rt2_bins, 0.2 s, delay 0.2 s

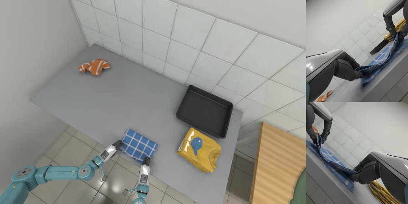R 642 -80 814, 71 18 -68, 66 18 73, 0, tips 16 37 125, 21 49 125, 4 46 125. L 645 97 814, 71 -17 -68, -66 16 -73, 0, tips 16 -37 125, 22 -52 126, 5 -50 127. Base. Camera 549 -97 1692, 45 16 -88, 45 -89 7

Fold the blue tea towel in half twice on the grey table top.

0 126 128 126 128 129 128 255 128 128 128 128 128 128 128 128 128 126 128 126 128 130 128 255 128 128 128 128 128 128 128 128 128 128 128 128
